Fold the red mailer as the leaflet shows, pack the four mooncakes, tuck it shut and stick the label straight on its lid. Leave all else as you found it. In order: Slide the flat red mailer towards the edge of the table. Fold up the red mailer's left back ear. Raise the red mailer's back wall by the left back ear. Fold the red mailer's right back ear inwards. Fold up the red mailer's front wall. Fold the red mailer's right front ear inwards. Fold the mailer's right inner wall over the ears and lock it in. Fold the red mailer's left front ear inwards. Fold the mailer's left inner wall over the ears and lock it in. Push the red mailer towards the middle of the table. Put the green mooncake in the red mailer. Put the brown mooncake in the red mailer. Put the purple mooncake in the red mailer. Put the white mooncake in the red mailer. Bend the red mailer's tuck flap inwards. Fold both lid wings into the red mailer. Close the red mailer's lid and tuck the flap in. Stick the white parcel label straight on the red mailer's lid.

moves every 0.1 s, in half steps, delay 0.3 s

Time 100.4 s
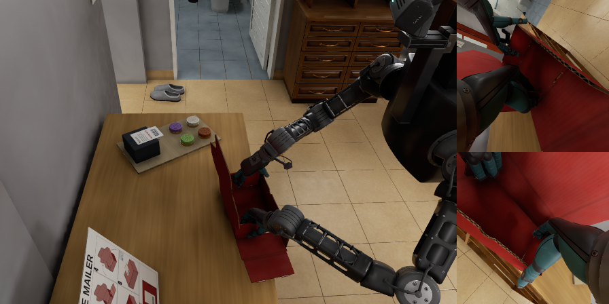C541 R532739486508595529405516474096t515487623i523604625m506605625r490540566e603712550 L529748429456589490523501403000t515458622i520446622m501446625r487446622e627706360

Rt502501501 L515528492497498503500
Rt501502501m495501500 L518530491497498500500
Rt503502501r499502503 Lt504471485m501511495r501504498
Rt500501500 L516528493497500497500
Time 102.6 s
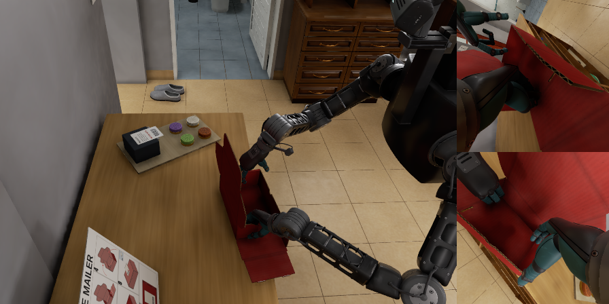C541 R529728480510598515414516452068t515499626i524580625m506584625r490540565e600710550 L529750429450586489523500403000t515458622i520446622m504445626r488445621e630707360

R475500486475472502500t500508499
R481514489479476500500t500511500i500493500m500494499r500500498
R490548494487488500500t500501500i500500501m500501500r500500499
R503580497t500499500i500501500m500502500r500500501
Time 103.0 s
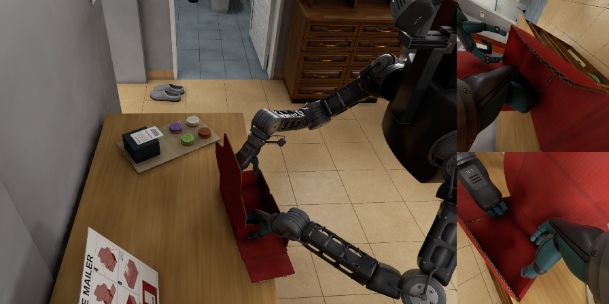C541 R522728476507600498426504433063t515507624i524585625m506585625r490540566e600710551 L529750429450586489523500403000t515458622i520446622m504445626r488445621e630707360

R508592499t500497500i500504500r500500501
R507584501
R504568501
R504546501
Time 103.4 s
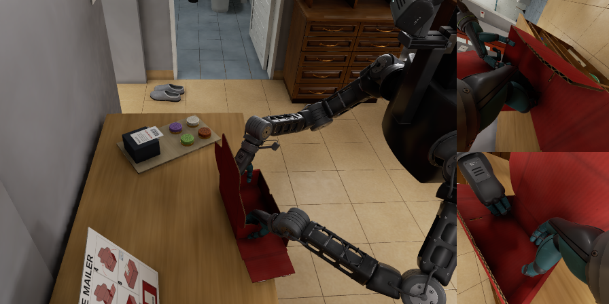C541 R521743476508600495428502431062t515508625i524585625m506585625r490540566e604712551 L529750429450586489523500403000t515458622i520446622m504446625r488445621e630707360

R507526501
R509524502503500497500m500502502
hold
Rt500501500
